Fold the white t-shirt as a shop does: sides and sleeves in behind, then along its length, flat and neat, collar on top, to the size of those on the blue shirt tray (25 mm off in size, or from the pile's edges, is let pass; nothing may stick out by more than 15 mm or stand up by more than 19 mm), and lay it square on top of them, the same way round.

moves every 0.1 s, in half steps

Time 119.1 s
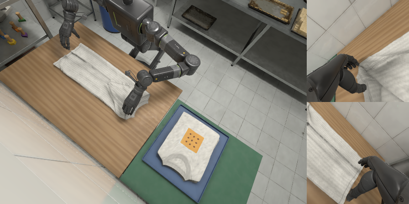C565 R390709446500600500460500408096t515488623i521606624m504606625r487606622l473601604e360652538 L492719338498600497558503581065t515493625i521413625m504413625r488412621l473410609e578677391

L513534494
L509536496
L506530499
L502522500
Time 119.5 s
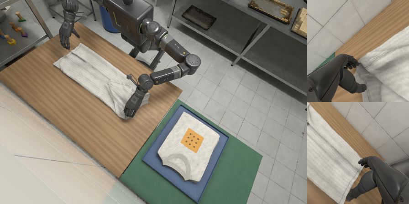C565 R390709446500600500460500408096t515488623i521606624m504606625r487606622l473601604e360652538 L494726337498600497558503581065t515493625i521413625m504413625r488412621l473410609e580678392

L500510502
hold
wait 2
L500498502
L500502500
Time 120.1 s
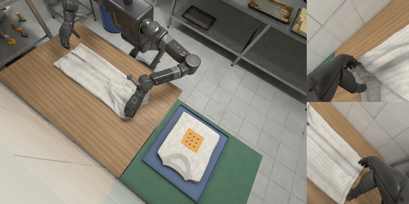C565 R390709446500600500460500408096t515488623i521606624m504606625r487606622l473601604e360652538 L494727337498600497558504581065t515493625i521413625m504413625r488412621l473410609e580678393

L500504500
L500506502
L500506502
L500506502
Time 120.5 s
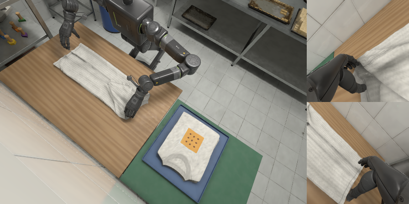C565 R390709446500600500460500408096t515488623i521606624m504606625r487606622l473601604e360652538 L494728337498600497558504581065t515493625i521413625m504413625r488412621l473410609e580678393

L498504502
L498504502
L498504502
L500504502
